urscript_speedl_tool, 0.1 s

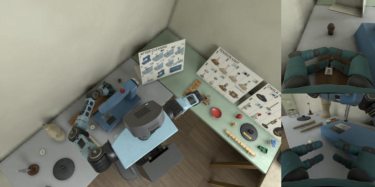R 48 1225 263, -96 26 -11, -11 0 99, 22, tips 19 -19 109, 19 19 109, -19 19 109, -19 -18 109. L -99 1266 578, 53 57 62, 76 0 -65, 0, tips 19 6 110, 19 -7 110, -19 -8 110, -19 16 110. Base. Camera 1290, 11 92 38, 99 -12 0

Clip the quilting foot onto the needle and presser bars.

speedl(in_tool([0.000, 0.000, 0.000, 0.00, 0.00, 0.00]), a=5) # right
rq_move(205) # right
set_thumb([0.000, 0.000, 0.000]) # right
set_index([0.000, 0.000, 0.000]) # right
set_middle([0.000, 0.000, 0.000]) # right
set_ring([0.000, 0.000, 0.000]) # right
speedl(in_tool([0.080, -0.004, -0.051, 0.00, 0.00, 0.00]), a=5) # left
rq_move(255) # left
set_thumb([0.000, 0.000, 0.000]) # left
set_index([0.000, 0.000, 0.000]) # left
set_middle([0.000, 0.013, -0.007]) # left
set_ring([0.000, -0.009, 0.000]) # left
set_base([0.000, 0.000, 0.00])
